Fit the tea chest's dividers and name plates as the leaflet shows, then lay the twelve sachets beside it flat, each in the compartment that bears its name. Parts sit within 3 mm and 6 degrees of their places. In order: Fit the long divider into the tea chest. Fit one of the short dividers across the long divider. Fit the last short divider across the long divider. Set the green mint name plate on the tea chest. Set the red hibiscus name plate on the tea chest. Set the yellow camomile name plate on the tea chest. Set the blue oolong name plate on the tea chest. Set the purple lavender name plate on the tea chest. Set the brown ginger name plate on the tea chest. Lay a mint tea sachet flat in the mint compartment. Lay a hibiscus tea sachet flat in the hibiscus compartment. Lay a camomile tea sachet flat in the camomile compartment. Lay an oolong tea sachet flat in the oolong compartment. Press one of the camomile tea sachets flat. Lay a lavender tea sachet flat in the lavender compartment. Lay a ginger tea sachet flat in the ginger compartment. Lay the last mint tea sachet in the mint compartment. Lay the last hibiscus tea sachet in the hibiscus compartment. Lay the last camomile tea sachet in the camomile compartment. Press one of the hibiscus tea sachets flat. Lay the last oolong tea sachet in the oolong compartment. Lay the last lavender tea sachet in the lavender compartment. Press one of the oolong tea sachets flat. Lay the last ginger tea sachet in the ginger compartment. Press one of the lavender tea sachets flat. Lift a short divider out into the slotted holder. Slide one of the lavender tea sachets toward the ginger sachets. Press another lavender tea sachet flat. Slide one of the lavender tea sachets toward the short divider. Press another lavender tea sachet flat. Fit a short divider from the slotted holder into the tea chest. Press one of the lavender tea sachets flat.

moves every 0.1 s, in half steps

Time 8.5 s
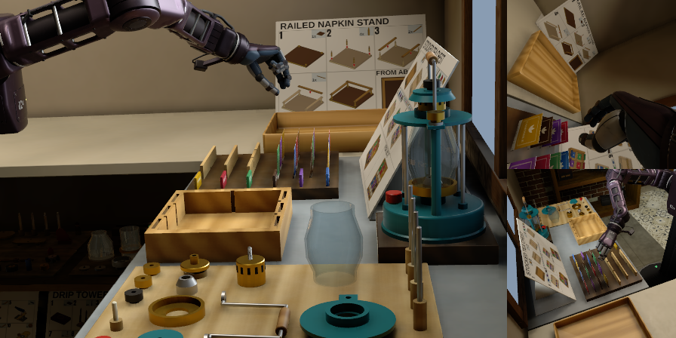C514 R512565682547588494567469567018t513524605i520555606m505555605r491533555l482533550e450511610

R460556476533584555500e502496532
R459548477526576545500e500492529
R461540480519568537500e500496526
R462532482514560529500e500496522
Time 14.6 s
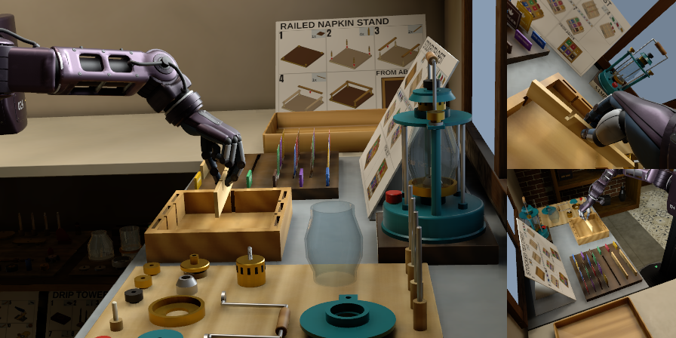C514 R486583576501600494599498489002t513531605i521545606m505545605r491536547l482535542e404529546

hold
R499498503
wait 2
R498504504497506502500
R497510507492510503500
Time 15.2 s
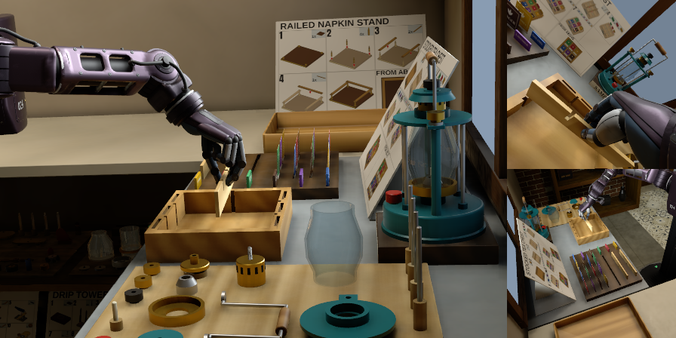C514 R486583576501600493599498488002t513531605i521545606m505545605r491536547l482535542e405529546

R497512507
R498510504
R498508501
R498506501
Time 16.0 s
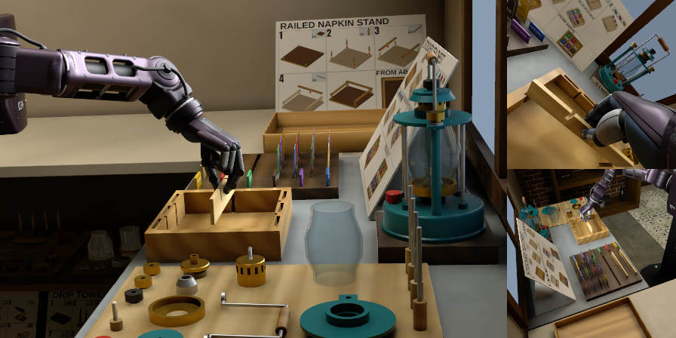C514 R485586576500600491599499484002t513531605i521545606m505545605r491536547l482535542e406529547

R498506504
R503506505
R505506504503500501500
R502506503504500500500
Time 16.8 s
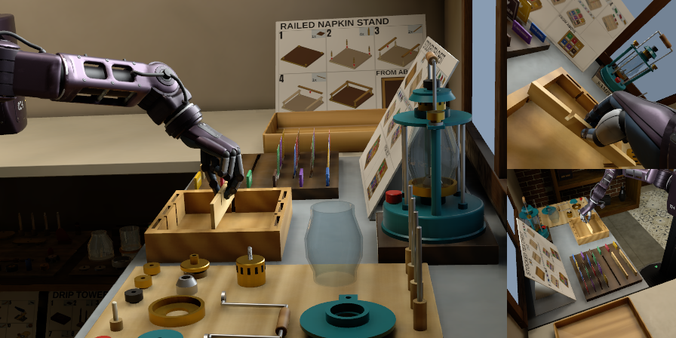C514 R485589577500600494599499484002t513531605i520545606m506546606r491536547l482535542e406530547

R497504499
R499504498504500500500
R500502500
Rm499495497
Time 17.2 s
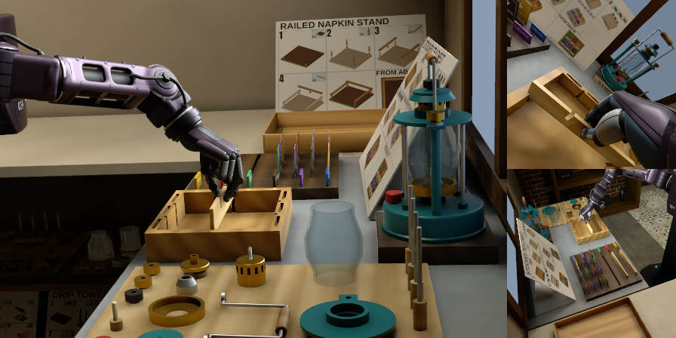C514 R484589576500600496599499484002t513531605i520545606m506546606r491536547l482535542e405531546

hold
hold
R498514501502500499500
R497530499501500497500t502509497i499495498m500496498
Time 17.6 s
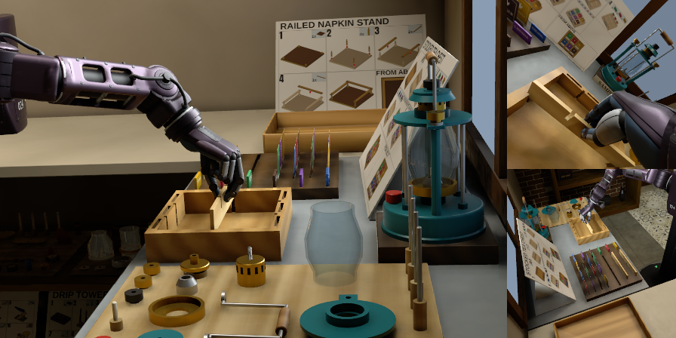C514 R485590576501600496599499484002t513531605i520545606m505546606r491536547l482535542e405531546

R497540499502500496500t501503499i500498499m500499499
R498536501501500494500t500499500i500501500m500501500
R499524503t500497500i500503500m500503500
Rt500495500i500505500m500505500
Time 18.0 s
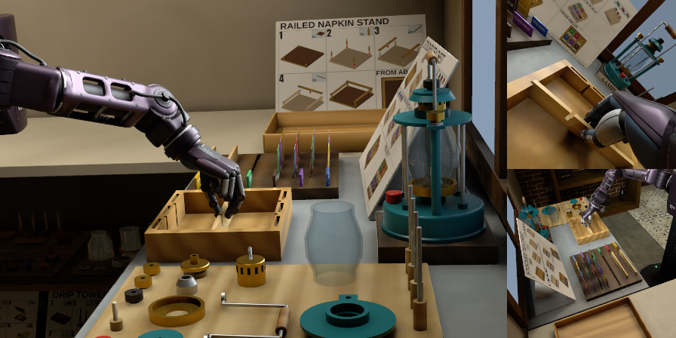C514 R485597576503600497599496484005t513529605i520546606m506547606r491536547l482535542e405533546

R498500501t500492500i499510500m500508500r500500503l500499503
Rt500495500i499508500r500499503
R498494501t500498500i500504500r500498506l501498505
R499490503r500500504l500499502
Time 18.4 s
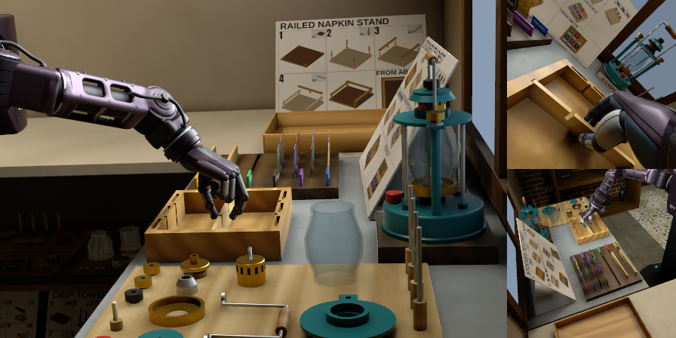C514 R484597576504600497599496484019t513523605i520555606m506554606r491535550l481534545e405533546

R499474503r500500503
R498458508r500500502l500500501
R501446538
R500450574498500501500r500500502
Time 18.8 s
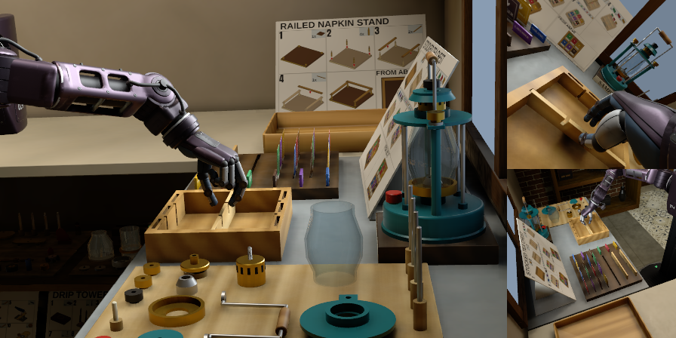C514 R484590578504600497599496484019t513524605i520555606m506555606r491534554l481533548e405532546

R502464606497498502500l501500501
R501480620r500500501l501500501
R501492628497498502500l501500501
R501498628497498502500l500500502
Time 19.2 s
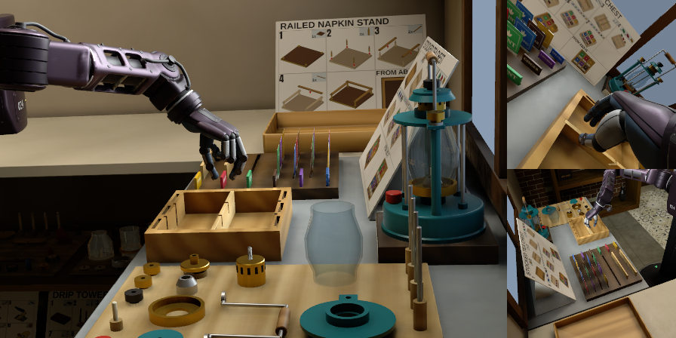C514 R485585599503600495599497485019t513524605i520555606m506555606r491534555l482533549e418527553

R501502630e592482572
R501502630498498501500l500500501e589478583
R501502630498498501500e586460600
R501502630497498502500e580450613
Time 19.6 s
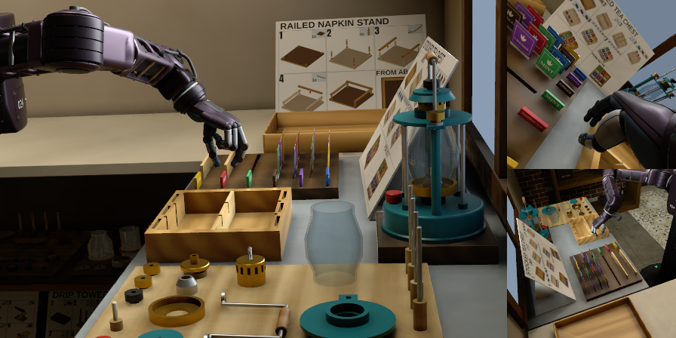C514 R485586623501600494599498486019t513524605i520555606m506555606r491534555l482533550e435523569

R501498630497498502500e570444624
R500500629e557452630
R499502627498496501500e544456631
R500502621498498501500e535474628
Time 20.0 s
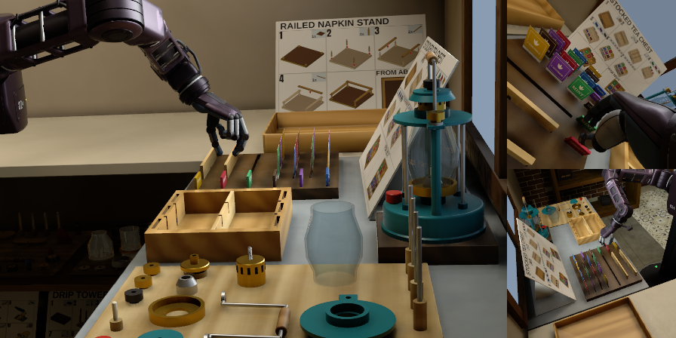C514 R485587647500600492599499487019t513524605i520555606m506555606r491534555l482533550e446513593

R499504617498498501500e526490619
R498510608498498501500e516494613
R499518584498498501500e509500592
R500520559e506508565
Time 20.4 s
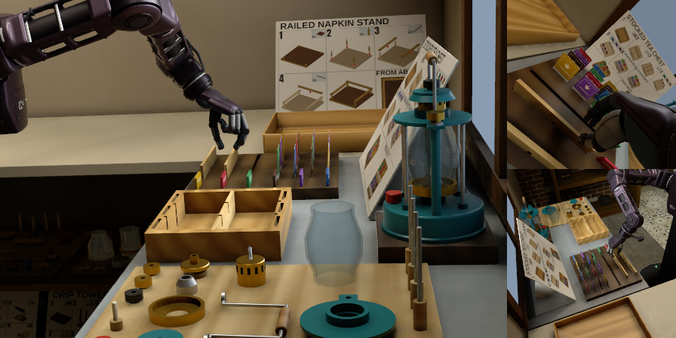C514 R485588667499600490599500489019t513524605i520555606m506555606r491534555l482533550e450511615

R499516532e503508531
Re502506511
hold
hold
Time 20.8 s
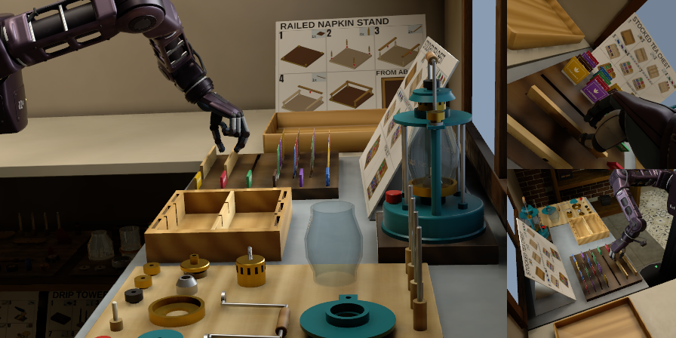C514 R485591671499600490599500489019t513524605i520555606m506555606r491534555l482533550e450513619

hold
hold
hold
R497498499
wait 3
R498512501
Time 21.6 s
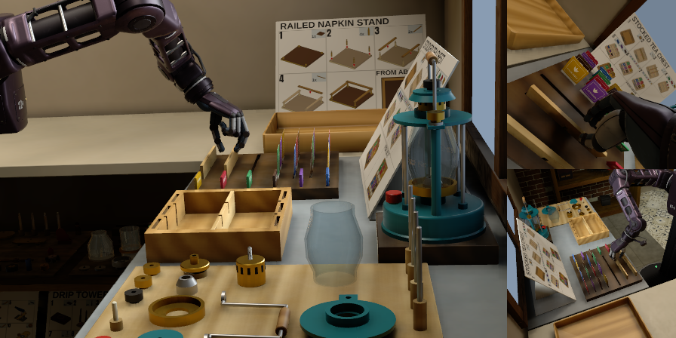C514 R485591670499600490599500489019t513524605i520555606m506555606r491534555l482533550e450513619

R498526501500498500500t500506500i500493500m500494500
R498534501
R498532501t500506499i500493499m500494499
R498520501t500506499i499492499m500493499
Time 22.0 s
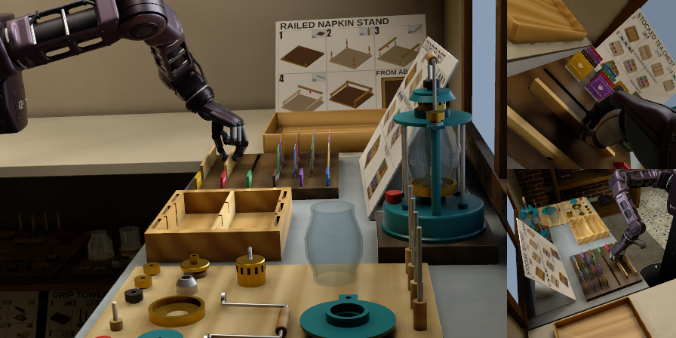C514 R485596670499600490599500490008t513529605i520548606m506550606r491534555l482533550e451516620

Rt500505500
Rt500499500i500499500m500495500
Rt500502499i499498499m499499499
R498500501t501508497i499496498m499498498r500500499l501500499
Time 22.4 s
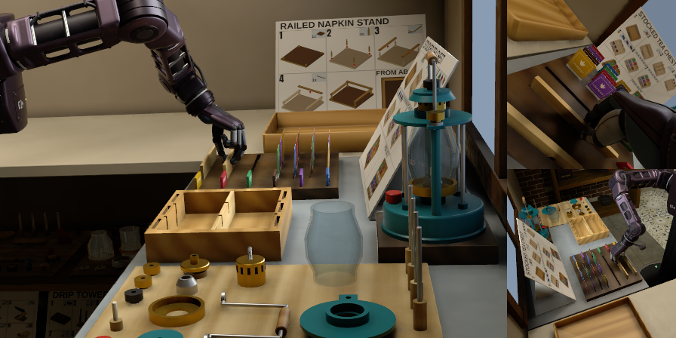C514 R485597670499600490599500490004t513529605i520545606m506545605r491534555l482533550e452517620

Rt501511496i499495498r500500497l501500498
Rm500497499
Rl501500498
Rr500500498l501500498
R498496501r500500498
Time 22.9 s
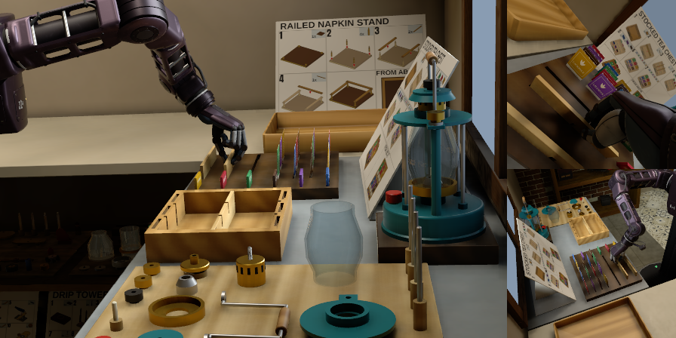C514 R485597670499600490599500490002t513531604i520545606m505546605r491534553l483533548e452517620

R498482501r500500498l500500498
R498466501
R497450499499498498500r500500498l500500498e490464492
R497444492499494498500e488458482
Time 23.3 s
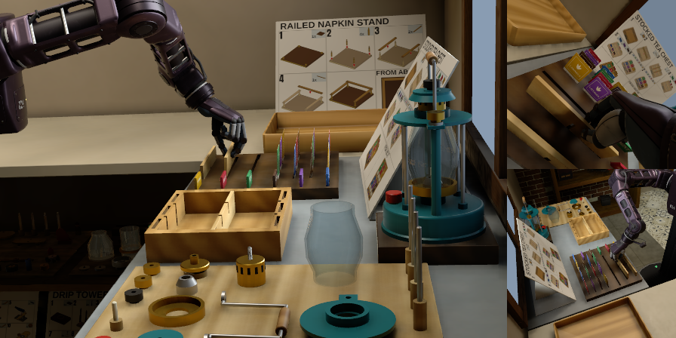C514 R485592670500600490599499490002t513531604i520545605m505546605r492534550l482533545e451514619

R497440466500484500500e484454449
R498442437500474500500t500508498m500496498r500501498l500501499e477456413
R500454415499464498500
R500470405497460499500e467492371
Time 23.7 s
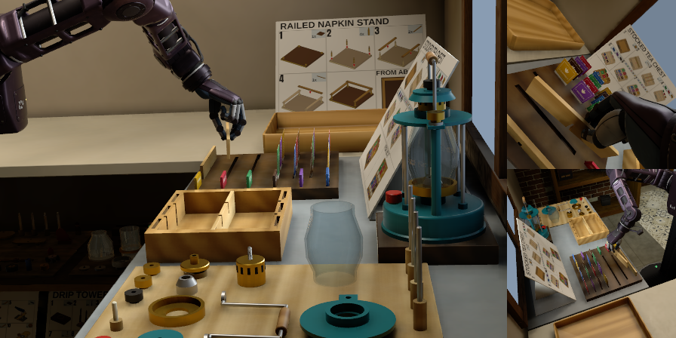C514 R485582660502599490600499505002t513531604i520545605m506546605r492535548l482534544e447506605

R500482405497458499500e463514365
R499490406499458498500e455530367
R499492406499458498500e445536371
R499494406499458498500e438542381
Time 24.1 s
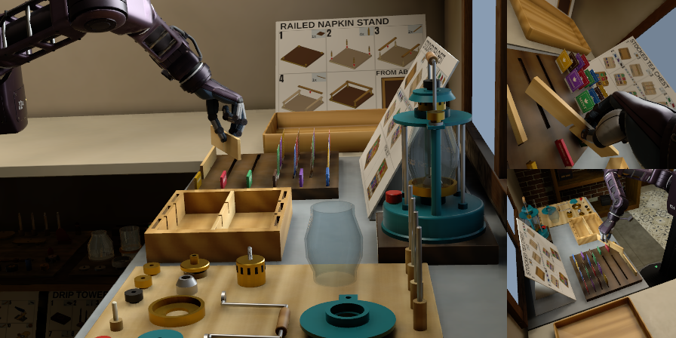C514 R486579642505599490595498532002t513531604i520545605m506546605r492535548l482534544e439510580

R500494405497458499500e432542391
R500496405497458499500e428542403
R499496403497458499500e427540416
R499496403496456498500
